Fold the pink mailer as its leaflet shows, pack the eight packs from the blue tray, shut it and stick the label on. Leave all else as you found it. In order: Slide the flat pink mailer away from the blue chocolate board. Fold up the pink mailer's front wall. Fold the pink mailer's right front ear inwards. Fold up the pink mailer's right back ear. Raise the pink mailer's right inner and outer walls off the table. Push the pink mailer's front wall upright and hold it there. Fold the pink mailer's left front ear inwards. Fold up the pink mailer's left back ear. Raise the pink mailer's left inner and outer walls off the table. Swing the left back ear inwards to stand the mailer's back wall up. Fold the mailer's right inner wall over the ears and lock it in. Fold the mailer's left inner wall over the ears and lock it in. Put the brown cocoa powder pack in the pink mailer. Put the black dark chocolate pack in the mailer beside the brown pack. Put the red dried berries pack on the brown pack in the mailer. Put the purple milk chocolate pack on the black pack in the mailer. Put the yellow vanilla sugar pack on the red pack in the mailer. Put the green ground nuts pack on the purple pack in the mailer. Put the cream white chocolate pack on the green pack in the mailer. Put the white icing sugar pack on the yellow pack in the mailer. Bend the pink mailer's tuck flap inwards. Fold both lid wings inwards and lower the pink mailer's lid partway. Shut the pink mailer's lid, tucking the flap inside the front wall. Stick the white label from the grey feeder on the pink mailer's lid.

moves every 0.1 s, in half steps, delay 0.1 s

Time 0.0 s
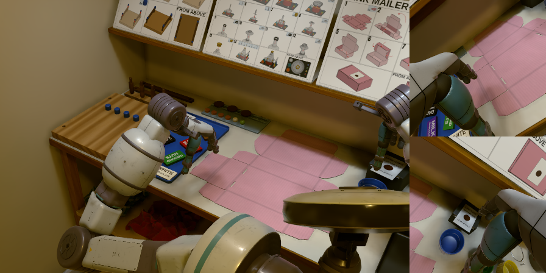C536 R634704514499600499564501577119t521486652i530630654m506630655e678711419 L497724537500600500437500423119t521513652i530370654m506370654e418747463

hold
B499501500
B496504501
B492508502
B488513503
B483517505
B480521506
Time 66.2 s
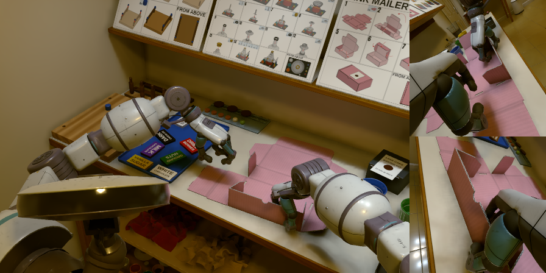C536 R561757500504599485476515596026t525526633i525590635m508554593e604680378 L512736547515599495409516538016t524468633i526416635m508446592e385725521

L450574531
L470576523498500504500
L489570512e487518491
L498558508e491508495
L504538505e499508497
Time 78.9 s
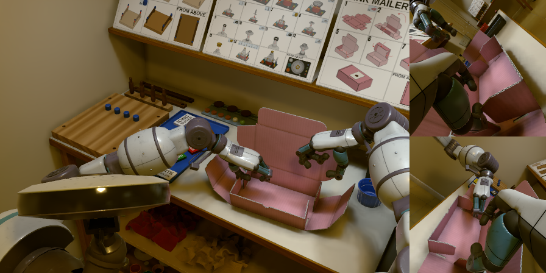C536 R583714506488599507414486549026t524526634i525591636m508555593e602683386 L544742533543588521415531542016t524468632i526416635m508446592e394737517

Rt498469512i498530508
Rt497477503i500515501
Ri501507499 Lt502505502
Rt499495499
Lt502505502
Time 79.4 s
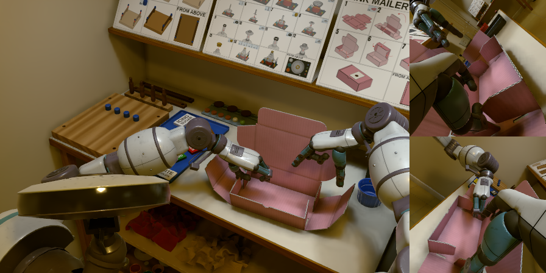C536 R583714506488599507414486549082t522489653i521628653m508555593e602683386 L544742533543588521415531542016t524468631i526416635m508446592e394737517

hold
R507506504t499502501i499498501 Lt501506502
R519506498t499506501i499495501e502496496
R531508491501500503500t500509501i500491501e505498491 L507532508t501507503
R538508488t500511501i500490501e505506487
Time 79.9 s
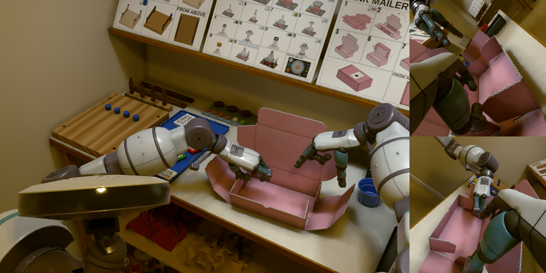C536 R585714506488599507414486549080t521489653i521625654m508555593e602683385 L543742533543588521415532542017t524468630i526416635m508446592e394737517

R539508489501498503500t500510500i500490500e503506490 Lt502507503
R539510491500498504500i500490500e501504489 Lt502507503
R537512490t500502498i500490499 Lt502507503
R538510488501500503500t500501499i500490500 Lt502508503
R537508490501498503500t500505500i500490500
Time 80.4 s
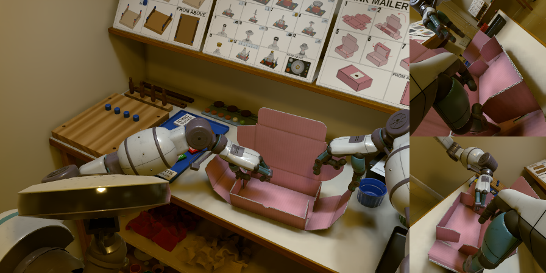C536 R595715501485599508414483548058t521502653i522606654m508555593e603684382 L544742533543588521415531542018t524469630i526416635m508446592e394737517

R537508490501498503500t500509500i500490500 Lt502509503
R536508491t500510500i500489500 Lt502509503
R537510490499500502500t500510500i501489500 Lt502510503
R537510490500498504500t500510500i500494500e500500496 Lt502510503
R537510490t500510500i500495500 Lt502508502
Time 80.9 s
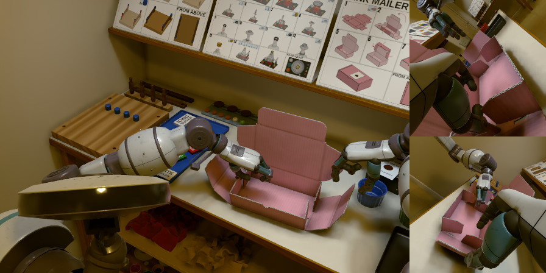C536 R603716497483598509414480547039t521513654i522591655m508555593e604686381 L544742533543588521415531542019t524471630i526416635m508446592e395737517

R536512491499500502500t500510500i500497500 Lt502510503
R533514492501500503500t500510500 Lt502508502
R531520491500500504500t500502499i500496499 Lt502511503
R530526490500500504500t501509498i502488498m500500497 Lt502508502
R528530494501500503500t500502500i500499500m500499500 Lt502511503
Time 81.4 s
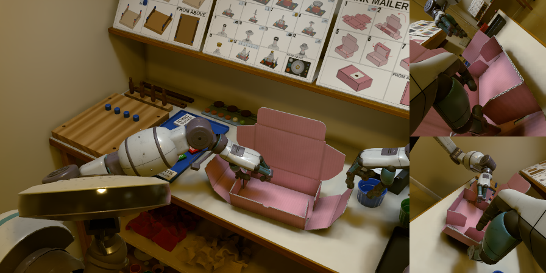C536 R612719493479597511414476546022t521527653i523584654m508555593e604688380 L544742533543588521415531542021t524472631i526416635m508446592e395737518

R527530496501500503500t500503500i500499500
R525532495501500503500t500509499i500495499m500500498 Lt502507501
R523536494501498503500t499500500i499504500m500501501e500512500 Lt503506501
R522540496502500505500i499506501e501510498
R513556502503500508500m500500502
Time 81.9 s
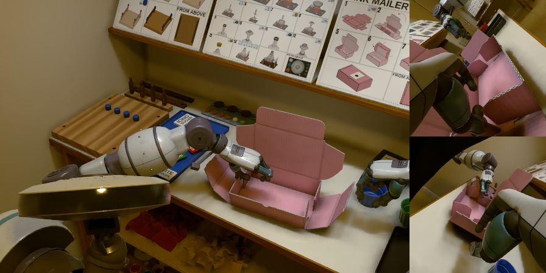C536 R618726490476596513415473545014t521534653i523581654m509554592e604692379 L544742533543588521415531542020t524471631i526416635m508446592e395737518

R500574504504500509500
R489576512505500512500 Lt503510503
R483566516506500514500 Lt503508502
R470548523507500517500 Lt503510503
R461528527509500518500 Lt503508502
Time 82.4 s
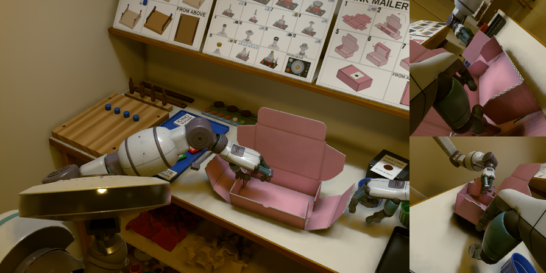C536 R615743491466592517418461543019t521530653i522585655m509554593e604702379 L544742533543588521415531543020t524471631i526416635m508446592e395737518

R457512527511500519500e495544502 Lt503510503
R457500527511500522500e492550503 Lt503508502
R459492526512500524500e490552506 Lt503510503
R461484527511500522500e489548508 Lt503510503
R461480527506500514500e490534506 Lt503507501
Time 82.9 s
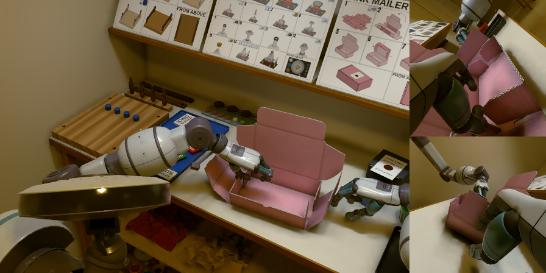C536 R603742498449582527428442538019t521530653i523585655m509554593e602714380 L544742533543588521415531543021t524472631i526416635m508446592e395737518

R462476526 Lt503507501
R463476524501500503500
R463480524 Lt503509503
R465486525 Lt504506501
R467490526
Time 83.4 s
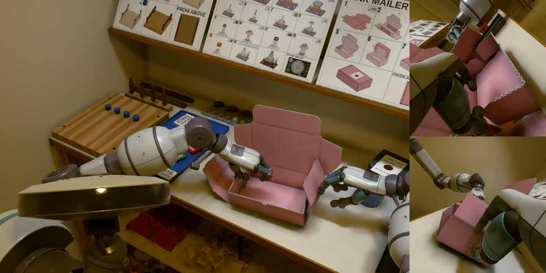C536 R593734503445579528430439537018t521530653i523584654m509554593e601718381 L544742533543588521415531543023t523474632i526416635m508446592e395737518

R467502526498500499500i499503501 Lt504505501
R464518526497500496500i499509502e499498506
R467530526492500485500i498515503 Lt504506503
R477530518486500475500i499509501 Lt500498502
R484514505484500469500i499501500 Lt498490500
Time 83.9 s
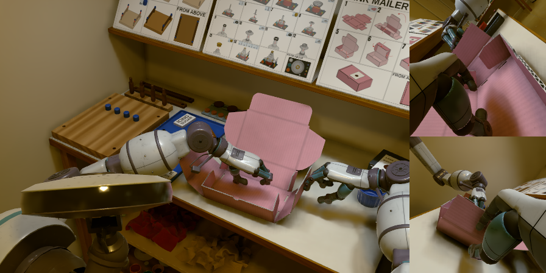C536 R585737509451584524426446539020t521530653i522588655m509554593e600717383 L544747535543588519416532543030t527481634i526416635m508446592e394739517

R489510499483502467500i500497499 Lt497489499
R492508503483502467500 Lt498492499
R493512505483500467500i500497500e503456513 Lt499496499
R492512507483500467500e501454516 Lt500498500
R491510504483500467500i500499500
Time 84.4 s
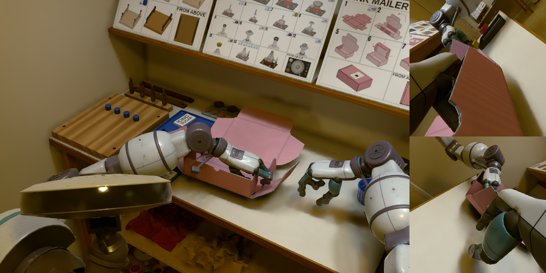C536 R583741509476596512415473545020t521530653i522586655m509554593e601707386 L545746534545587519416534543018t524469633i526416635m508446592e394740516

R492510503482500466500
R491512504482500466500
R493512505483500467500
R494512504484500469500
R495506502491500482500e494476520
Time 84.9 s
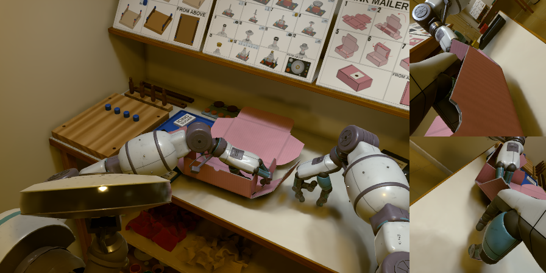C536 R582744509510599494412511546019t521530653i522585655m509554593e600698393 L544746534545587519416534543017t524468633i526416635m508446592e394740516

hold
hold
R500500500500500500500
R502494501
R506472496
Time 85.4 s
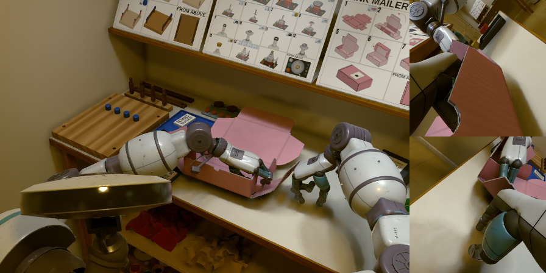C536 R582745509515598491413517546019t521530653i522585655m509554593e599695395 L545746534545587519416534543017t524468633i526416635m508446592e394740516

R513446493
R509424496e499466502
R500416504e495458511
R494414512501500503500e491460518 L500506500
R487426516503500508500e491472513 L499512502
